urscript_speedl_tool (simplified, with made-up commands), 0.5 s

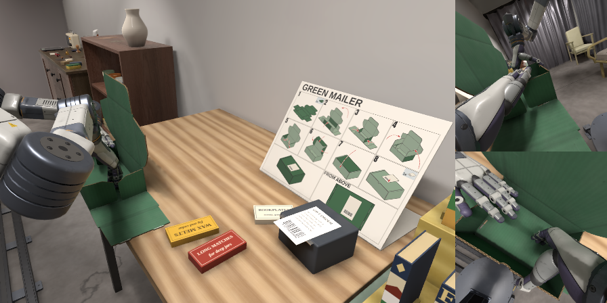R -376 448 739, -47 87 -11, 68 44 58, 96, tips 15 -8 122, 21 104 125, 4 104 126, -13 105 122, -28 102 104. L -445 473 889, 5 81 -58, -52 52 68, 30, tips 55 -104 74, 27 -144 97, 4 -153 101, -17 -145 97, -41 -127 80. Base. Camera 1293, 0 44 90, 100 0 0

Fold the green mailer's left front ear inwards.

right: speedl(in_tool([0.000, 0.000, 0.000, 0.00, 0.00, 0.00]), a=5)
right: rq_move(1)
right: set_thumb([0.000, 0.000, 0.000])
right: set_index([0.000, 0.000, 0.000])
right: set_middle([0.000, 0.000, 0.000])
right: set_ring([0.000, 0.000, 0.000])
right: set_little([0.000, 0.000, 0.000])
left: speedl(in_tool([0.000, 0.000, 0.000, 0.00, 0.00, 0.00]), a=5)
left: rq_move(176)
left: set_thumb([0.000, 0.000, 0.000])
left: set_index([0.000, 0.000, 0.000])
left: set_middle([0.000, 0.000, 0.000])
left: set_ring([0.000, 0.000, 0.000])
left: set_little([0.001, 0.003, 0.005])
set_base([0.000, 0.000, 0.000])
